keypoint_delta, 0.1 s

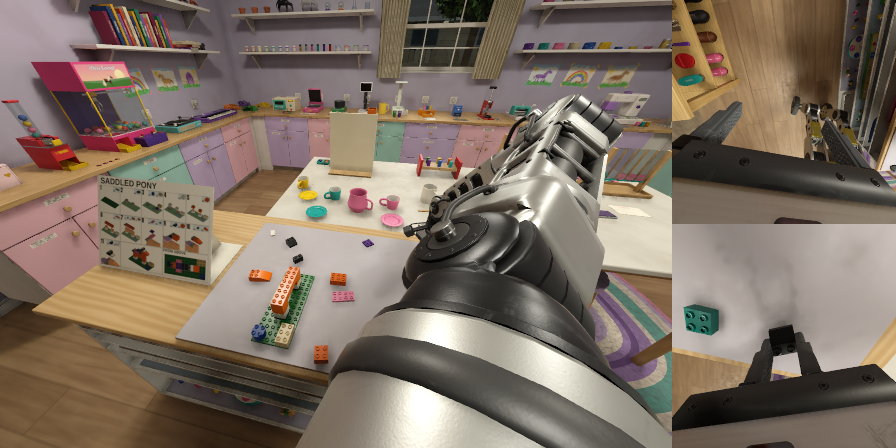R 287 516 503, 0 100 0, -30 0 95, 30. L -473 183 -258, 0 100 0, 53 0 85, 110. Base. Head -58 36. Camera 560, 0 59 81, 100 0 0

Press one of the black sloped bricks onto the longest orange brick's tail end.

R460470495487500527513500473 L500500500 B500500500 E501500
